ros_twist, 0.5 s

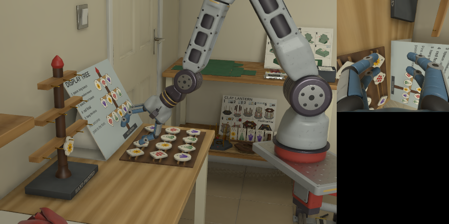R 767 -240 107, 57 -39 -73, 63 -36 69, 63, tips 19 -39 146, 18 40 147, -18 40 146, -18 -39 146. Base. Camera 1152 1109 614, -33 -89 -30, -94 34 2

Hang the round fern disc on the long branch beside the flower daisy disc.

twist: {linear: {x: -0.174, y: -0.134, z: -0.022}, angular: {x: 0.40, y: 0.59, z: -0.04}}
gripper: {position: 0.063}
thumb: {thumb_x: 0.000, thumb_y: 0.000, thumb_z: 0.000}
index: {index_x: 0.000, index_y: 0.000, index_z: 0.000}
middle: {middle_x: 0.000, middle_y: 0.000, middle_z: 0.000}
ring: {ring_x: 0.000, ring_y: 0.000, ring_z: 0.000}
cmd_vel: {linear: {x: 0.000, y: 0.000}, angular: {z: 0.000}}
